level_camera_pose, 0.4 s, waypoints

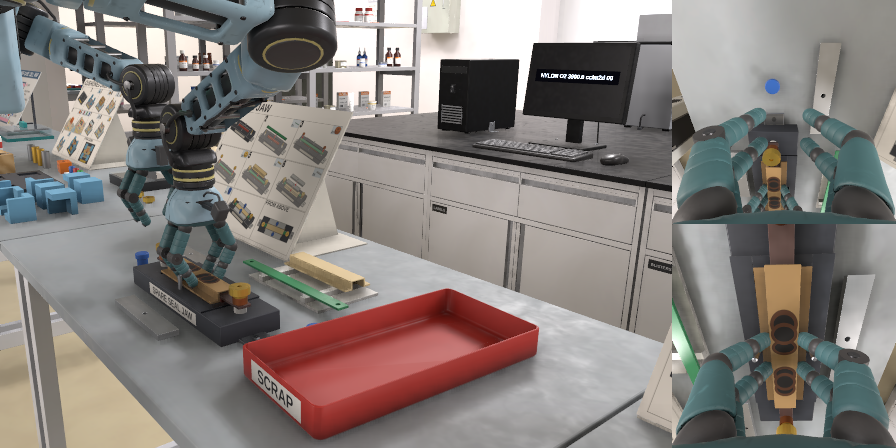R -205 329 910, 0 100 0, -79 0 -61, 24, tips 18 -20 131, 19 20 130, -19 21 131, -19 -20 130. L -312 281 1077, 0 100 0, 78 0 62, 37, tips 19 27 131, 19 -26 131, -19 -27 131, -19 27 131. Base. Camera 1232, 0 27 96, 100 0 0
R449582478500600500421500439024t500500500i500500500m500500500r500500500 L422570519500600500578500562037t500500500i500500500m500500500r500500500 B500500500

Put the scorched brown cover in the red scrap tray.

R454572473500600500416500446010t500507498i500487496m500487496r500513496 B500500501
